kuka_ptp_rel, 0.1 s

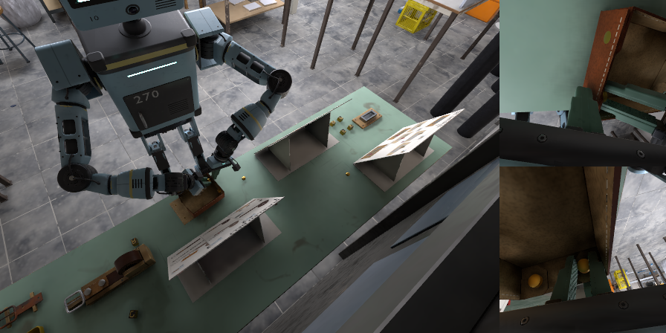R joints 66 26 -86 93 87 -50 -41, 370 33 833, -17 62 -76, -98 -16 9, 17. L joints 88 36 -113 112 67 -44 -89, 363 74 835, 4 -38 -92, 13 -91 38, 0. Torso joints 499. Base. Camera 928 -102 1795, -46 30 -83, 50 86 3

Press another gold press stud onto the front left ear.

R: PTP_REL {A1 -0.03, A2 -0.31, A3 -0.05, A4 -0.17, A5 -0.17, A6 0.05, A7 0.18}
R: GRIP(0.3)
